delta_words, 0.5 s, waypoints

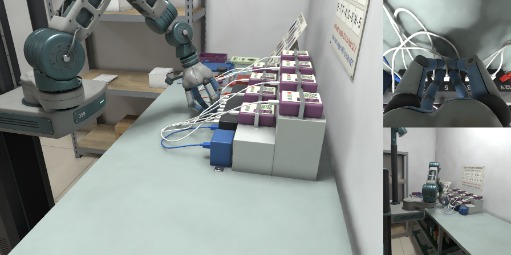R 57 432 1042, 38 92 -9, 80 -28 53, 21, tips 0 -20 158, 21 0 158, 0 20 158, -20 0 157. Base. Camera 1276, 0 44 90, 100 1 0

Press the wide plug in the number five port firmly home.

R right 2 down 2 near 1 tipaway 0 open 1t500500500i500500499m500500500r500500500 B500500500
